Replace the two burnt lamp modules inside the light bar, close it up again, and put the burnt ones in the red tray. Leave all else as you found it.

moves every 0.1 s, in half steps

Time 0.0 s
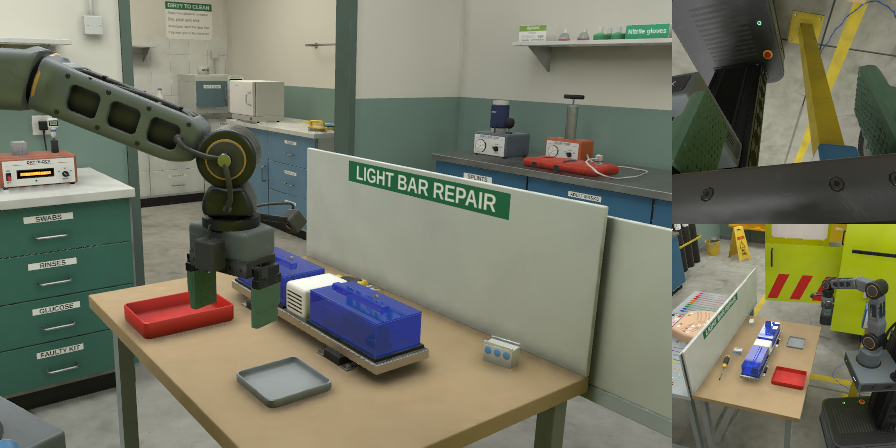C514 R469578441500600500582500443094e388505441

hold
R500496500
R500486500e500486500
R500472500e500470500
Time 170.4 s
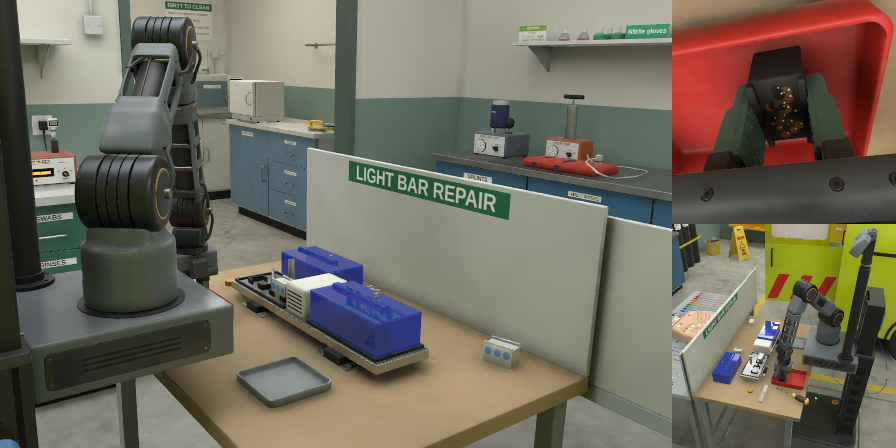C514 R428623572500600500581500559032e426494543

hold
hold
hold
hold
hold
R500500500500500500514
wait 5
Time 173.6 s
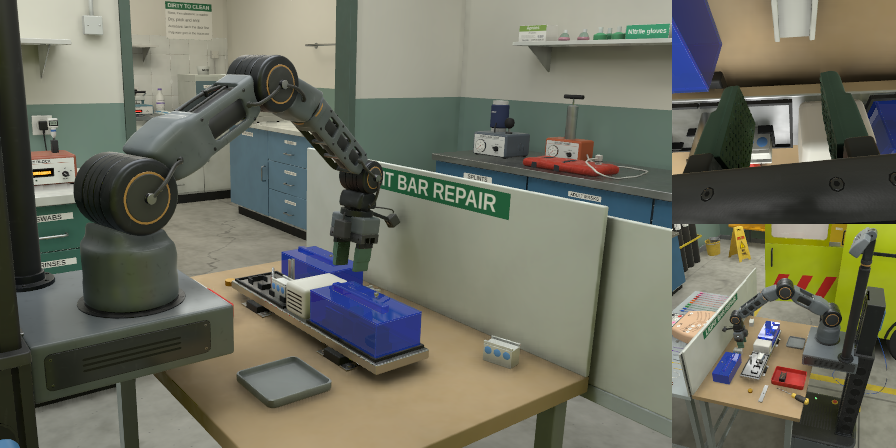C514 R510607585490599490569500428050e470511538

R529550506499524502500
R511528505500512500500
hold
hold
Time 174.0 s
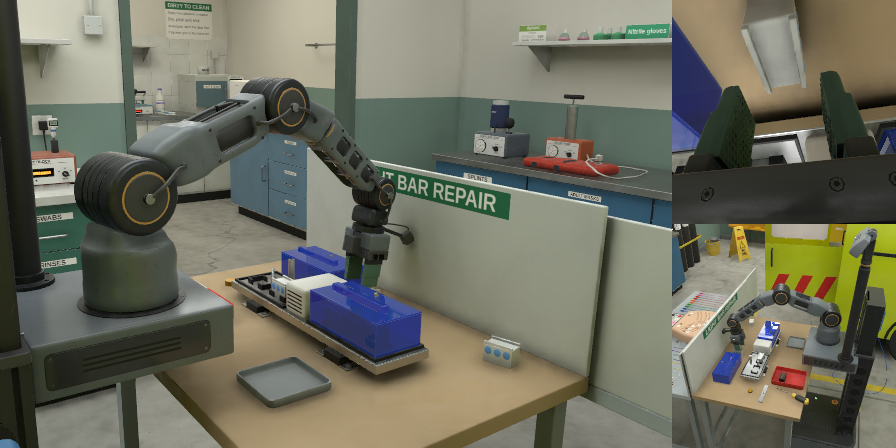C514 R516615586487599491557500418050e473518539

hold
R505508503
R512516507500498500500
R515530509500496500500
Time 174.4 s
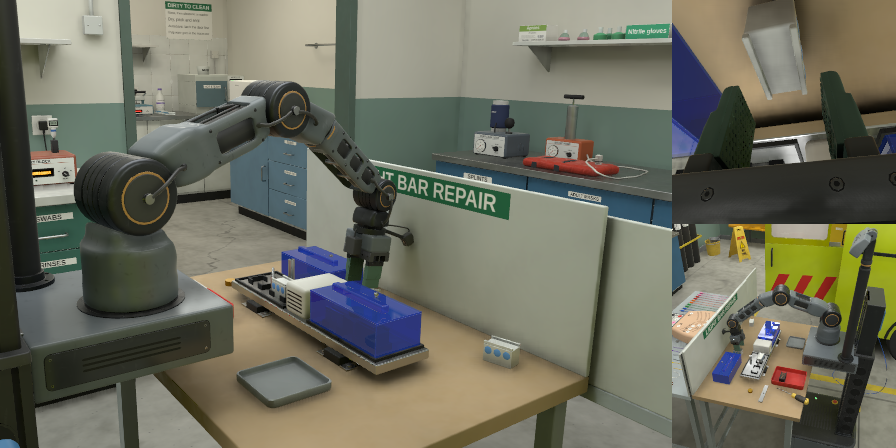C514 R517617587488599491557500418050e474521540

R513536510
R507534504
R502522501500500500477
R500512500
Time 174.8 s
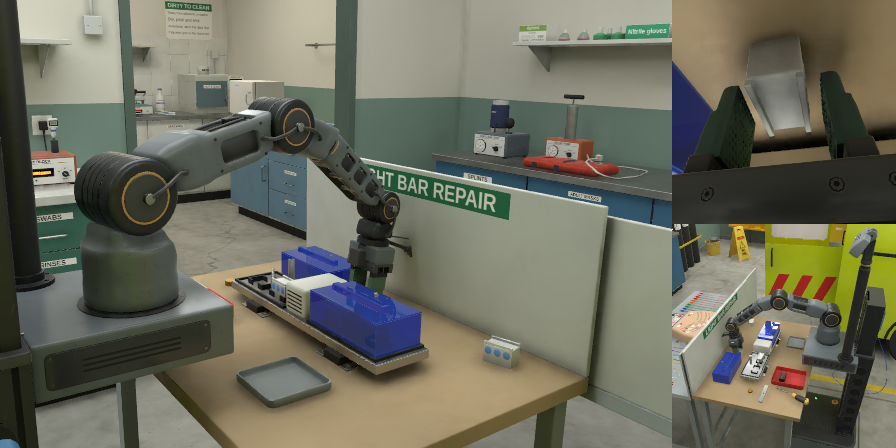C514 R519623588488599491558500419050e476527541

hold
hold
hold
hold
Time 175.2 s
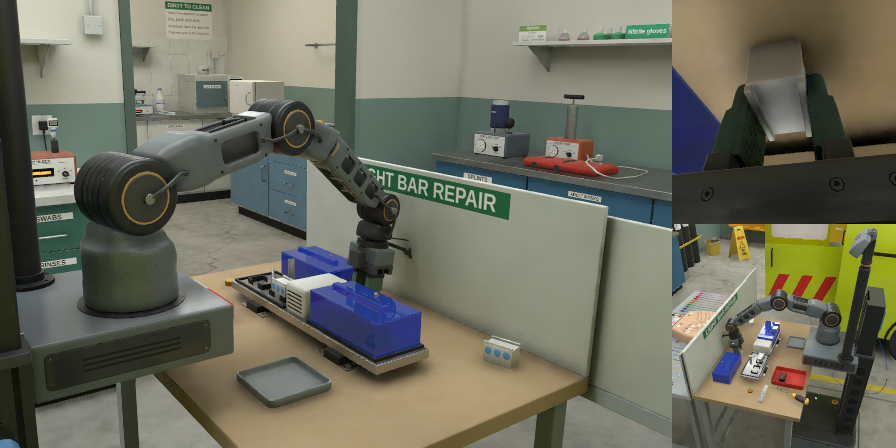C514 R518624588488599491558500419032e476528542

hold
R500498500500500500493
R500498500500500500504
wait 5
R500488500
R500476500500498500500
R498468499500492500500
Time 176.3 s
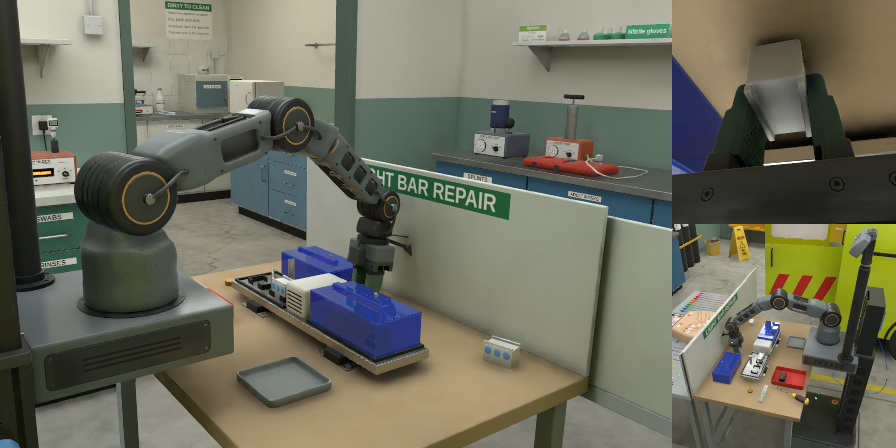C514 R519622588488599491558500419032e475526541

R494462499500484500500
R486440501500468500500
R473416502498454499500
R451400503498442499500
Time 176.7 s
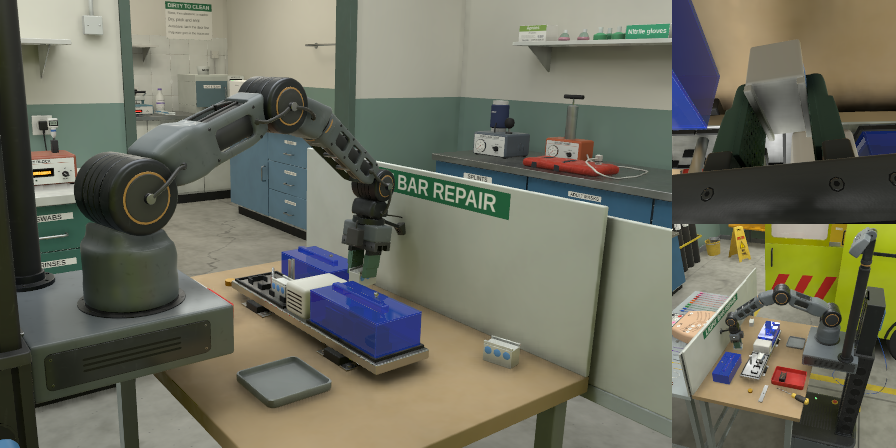C514 R516609588491599489575500434032e471516540

R429398505498434499500
R408412509499430497500
R390434510500428496500
R378462512502428492500
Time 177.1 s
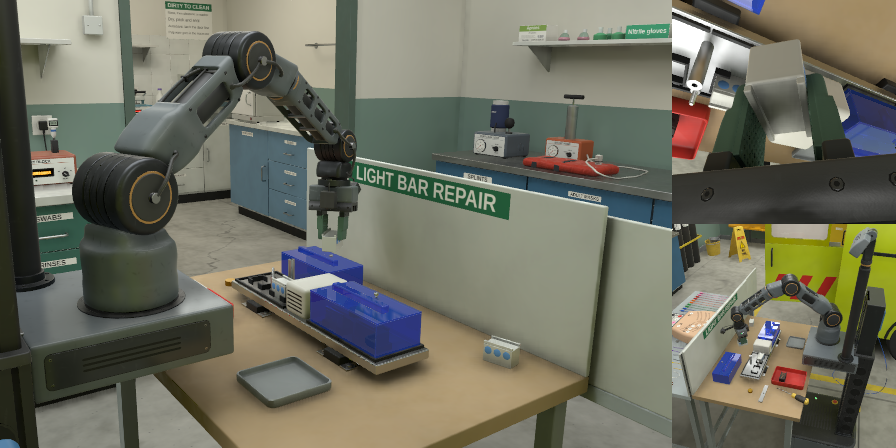C514 R500592590498599486596498472032e457498537

R372488513505428491500
R377520514505430491500
R389546512507432493500
R414564510509438494500
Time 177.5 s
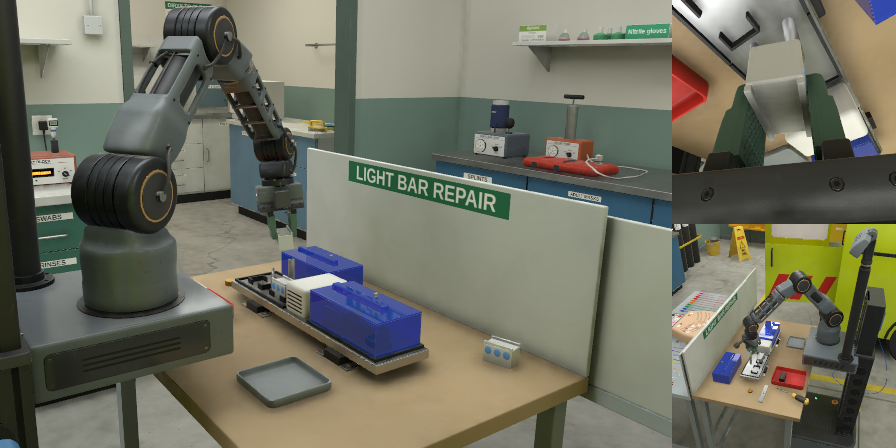C514 R471594593512599493595490531032e442490536

R438568509508448495500
R464556506507464497500
R485540502503478499500
R497530501503490499500
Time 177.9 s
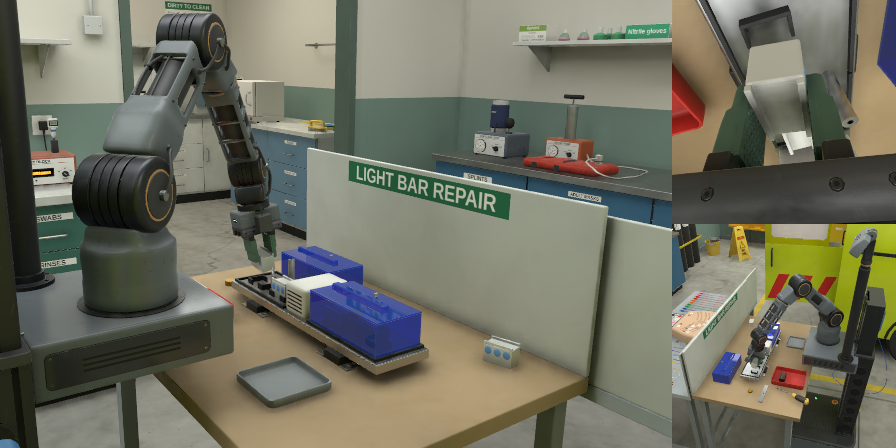C514 R462606594516599501582486556032e439493540

R500530500
R500518500500500500500
R500506500
hold
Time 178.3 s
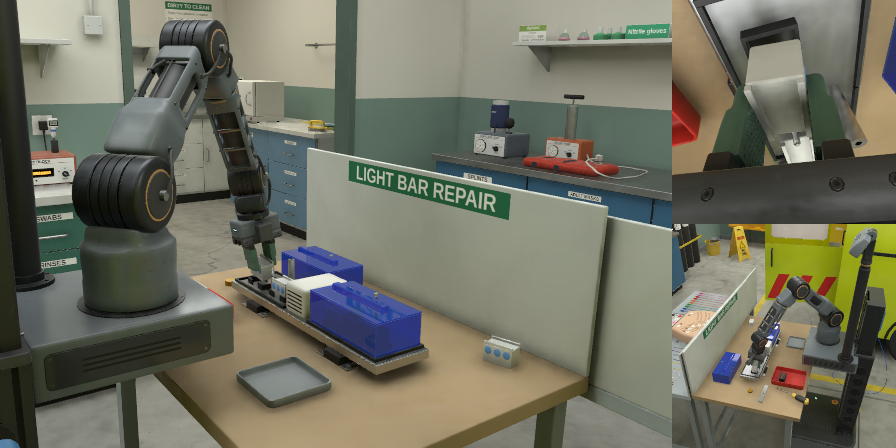C514 R462610594516599502581486557032e439495542

hold
R500504500
R500510500
R501510498
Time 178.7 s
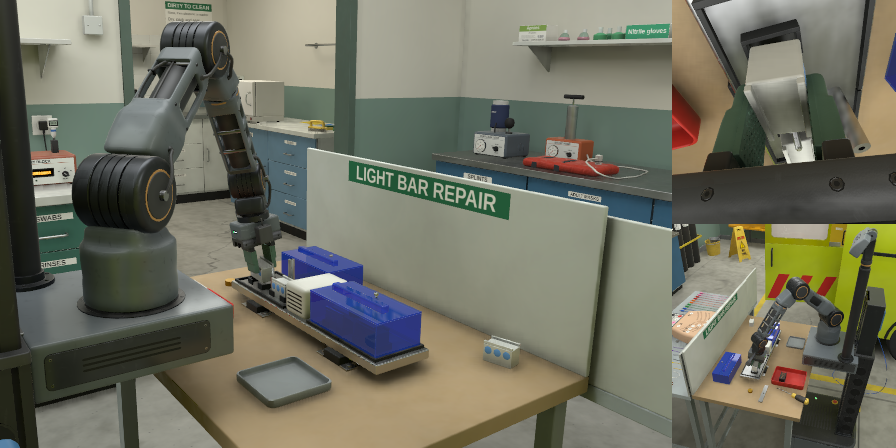C514 R462611594516599502581486557032e439495542

hold
R503500495
R505500496
R504500498497500498500
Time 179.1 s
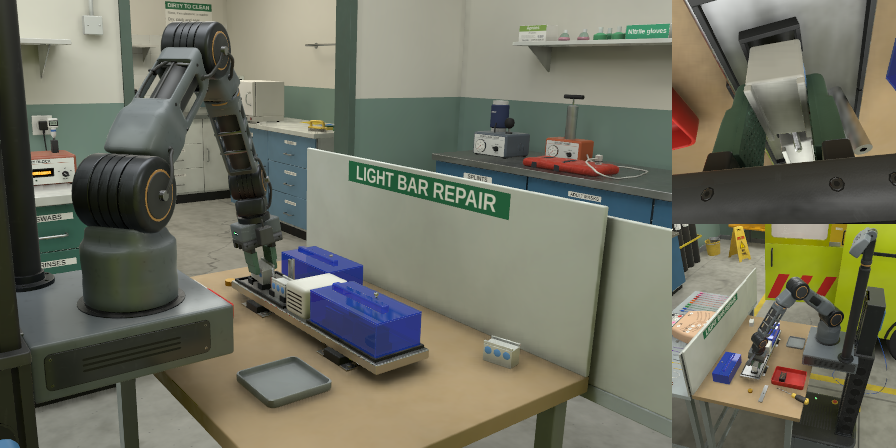C514 R463612594515599502581486557032e440496542

R501500498493500493500
R500502500491500492500
R498502499490500494500
hold
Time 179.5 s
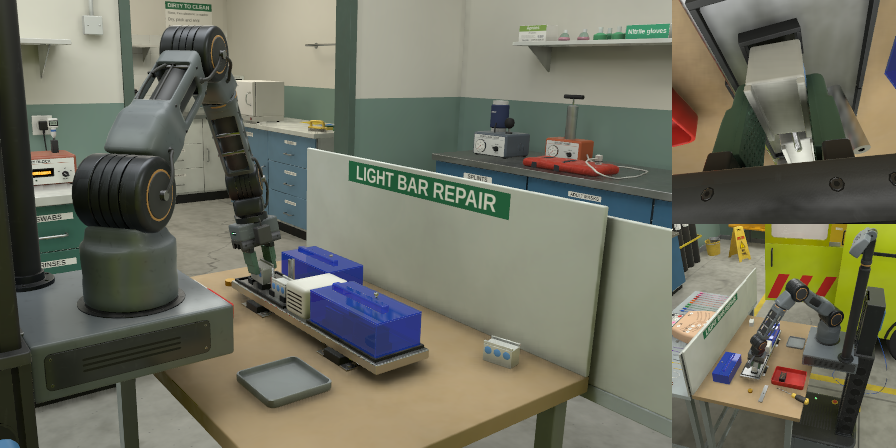C514 R462612594520598497580486558032e439497544

R498500496
R496500495
R496500495
R498500499494500506500
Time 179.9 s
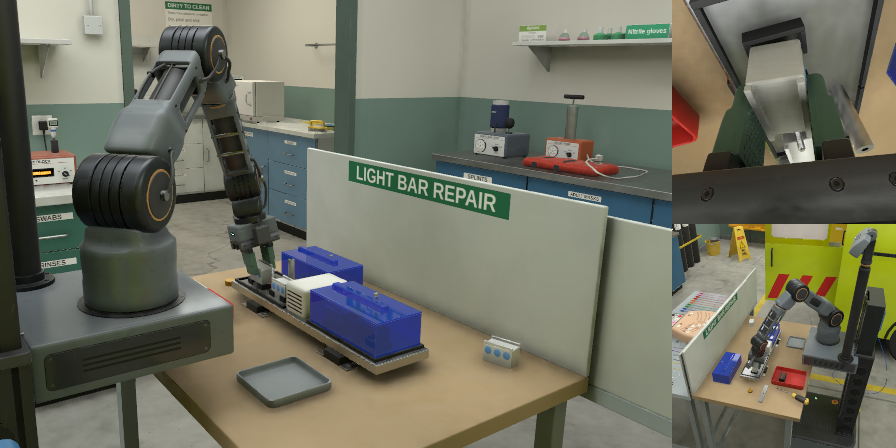C514 R462612594520598496580486558032e438497544

R500502500490500513500
R500502500488500516500
R502502501489500514500
R500504500
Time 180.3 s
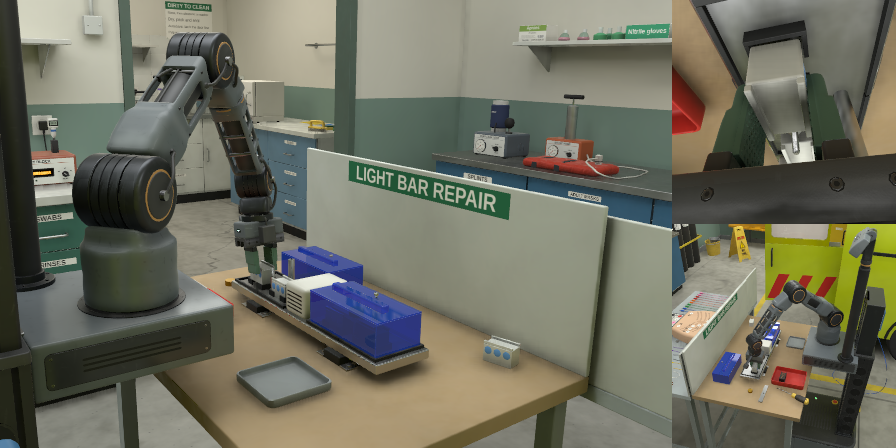C514 R462612594510599488581498558032e441500546

R500506500498500503500
R500512500
R502516501
R502512501
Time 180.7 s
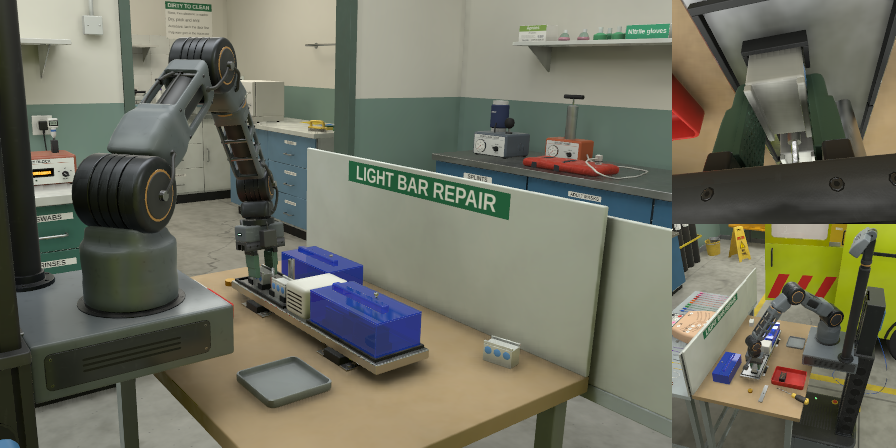C514 R462615594509599487581500559032e441502547

hold
R500502500
hold
R500502500501500498516
hold
R500502500500500500500
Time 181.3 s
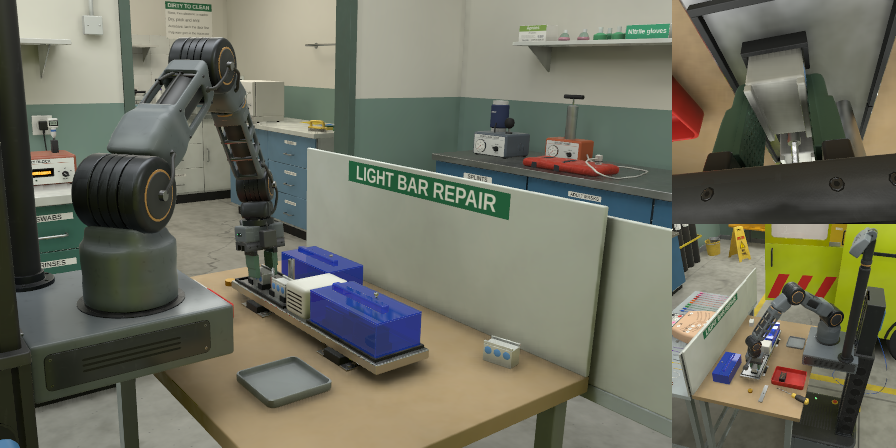C514 R462615595509599488581500559032e441502547

hold
hold
hold
hold
hold
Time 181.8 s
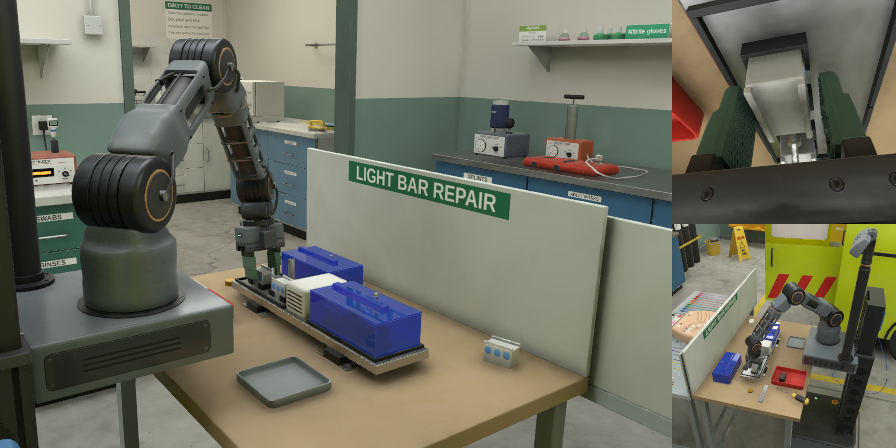C514 R462615595509599487581500559048e441502547

R500478500
R497460501
R488462504502500501500
R473480509503500502490
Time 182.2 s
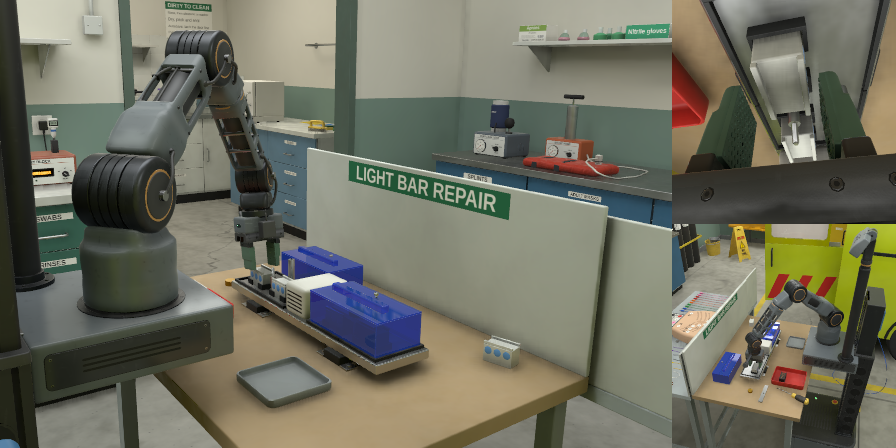C514 R462610595509599488581500558048e440498545

R446490519505500503500
R421500529506500506500
R399518539507500507500
R389536542509500508500
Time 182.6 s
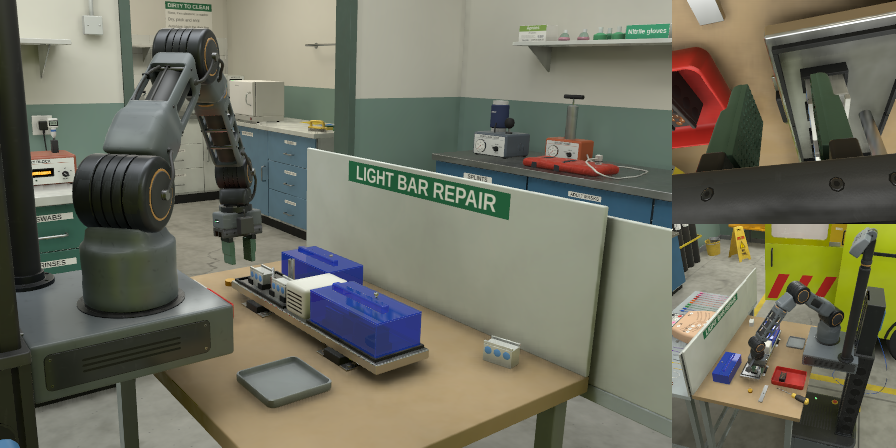C514 R446610601505600492581500558038e433499547

R397550538510500506500
R416556530510500506500
R444548519507500507500
R467534512
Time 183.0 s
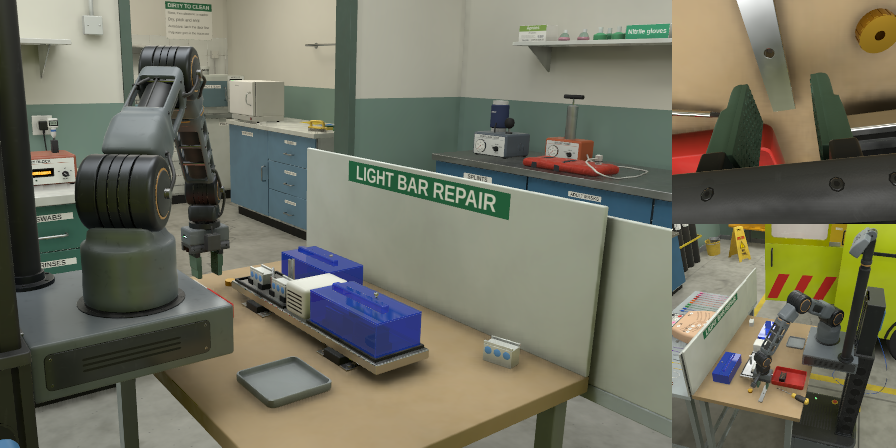C514 R428620608501600499581500558038e425506553

R485518505503500502500
hold
R500500500
hold
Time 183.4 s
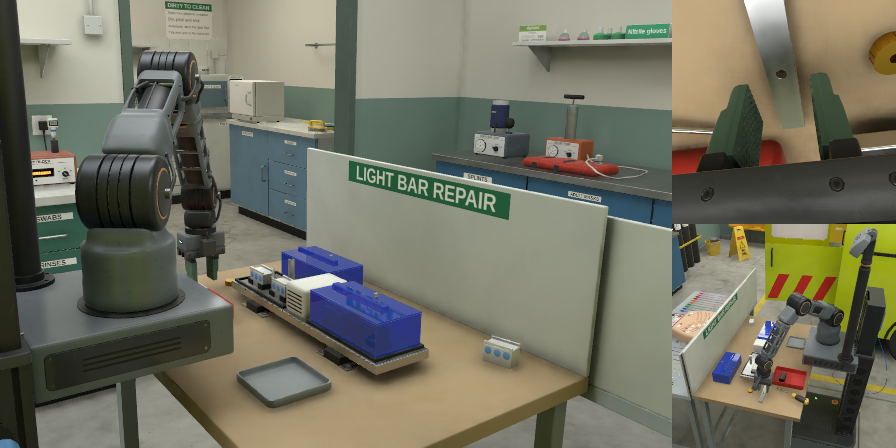C514 R426623608500600500581500558038e424508554

hold
R498506503
R495512504
R494520506
R496524507
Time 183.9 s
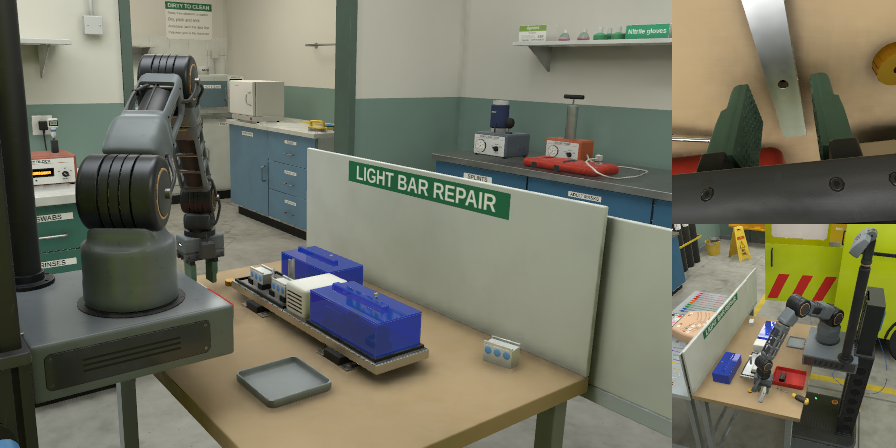C514 R425625609500600500581500558038e424510555

R497522505
R498516503500500500479
hold
R500502500
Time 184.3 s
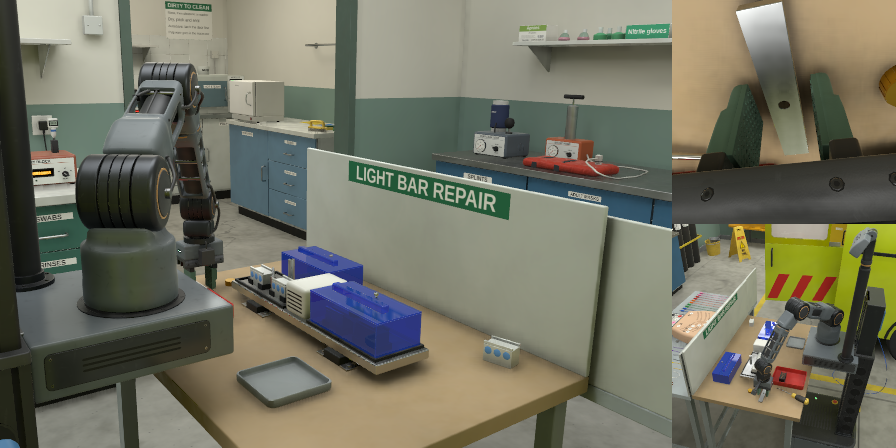C514 R424629610500600500581500558038e424513556

hold
hold
hold
hold
R500500500500500500493
R500500500500500500504
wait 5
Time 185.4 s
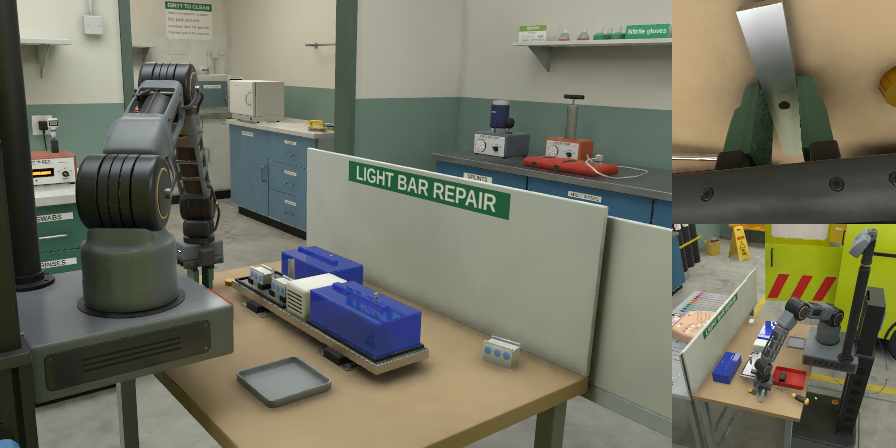C514 R424629610500600500581500558022e424513556

R501490498
R501480498
R507472497
R514464492
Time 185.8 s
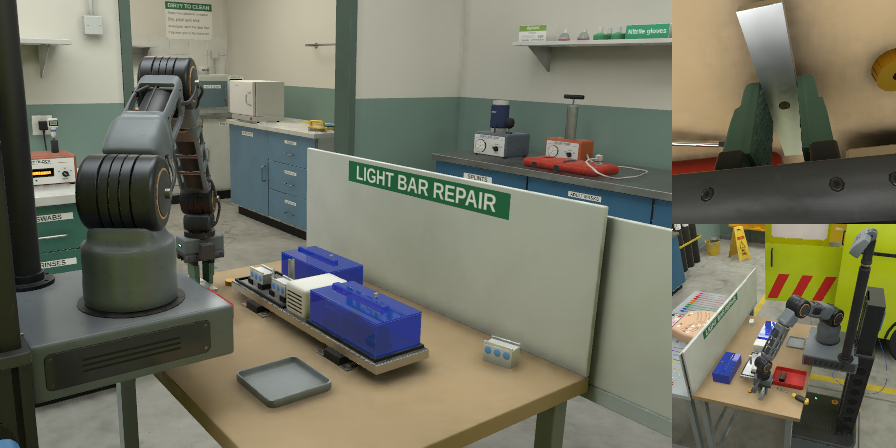C514 R425624610500600500581500558022e424510555

R532448482
R553434471
R577430458
R597434449
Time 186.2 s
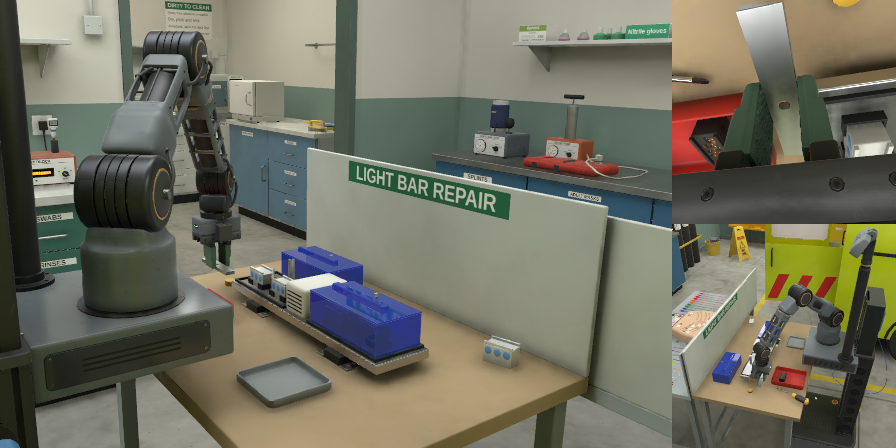C514 R438611602500600500581500558022e430499547

R611446441
R615460439
R607480441
R591494450
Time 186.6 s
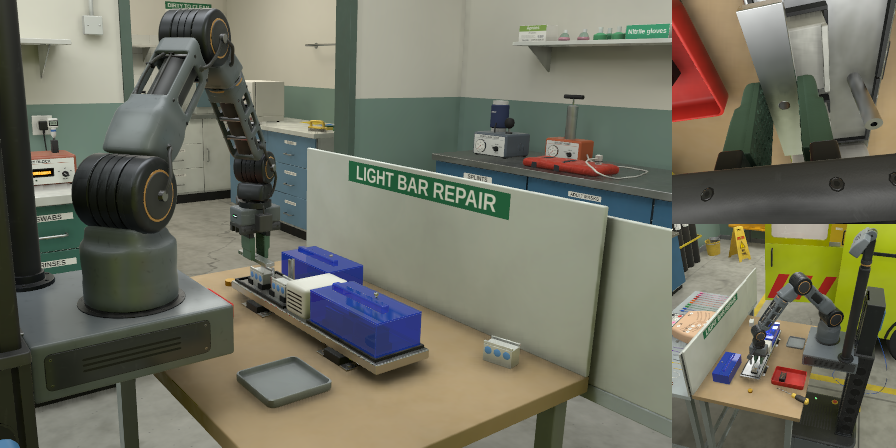C514 R461604590500600500581500558022e440491537

R566504465
R541510478
R518518490
R507522497
